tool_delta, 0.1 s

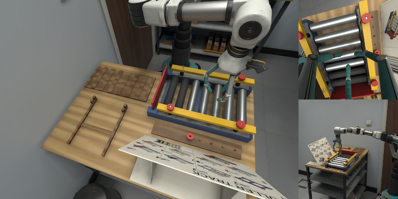R 236 519 377, 0 100 1, -88 1 -47, 42, tips 0 -27 199, 24 14 200, -24 14 199. Base. Camera 683, -6 82 57, 100 7 0

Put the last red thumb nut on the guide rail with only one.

R524565501499500507501t500500500i500500499m500500500 B500500500
